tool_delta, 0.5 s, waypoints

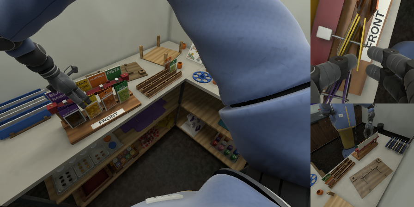R -350 447 424, 17 98 14, 81 -5 -59, 13, tips 0 -19 176, 15 17 178, -15 17 178. Base. Camera 635, 0 73 68, 100 0 0

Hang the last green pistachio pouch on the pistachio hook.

R508502478500500500502t500499500i500501500m500501500 B500500500
